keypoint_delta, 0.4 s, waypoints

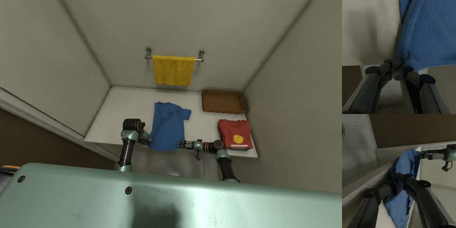R 71 752 237, -87 44 20, -43 -90 10, 0, tips 0 -6 146, 12 1 146, -12 6 148. L -159 735 255, 13 99 -2, 98 -13 -12, 0, tips 0 6 145, 12 -4 146, -12 -5 147. Base. Head 5 57. Camera 790, 0 84 54, 100 0 0

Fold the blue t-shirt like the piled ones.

R500500500501500500501500500t500531480i500477486m500473485 L502493497518495501519498499t500472481i500523487m500523487 B500500500
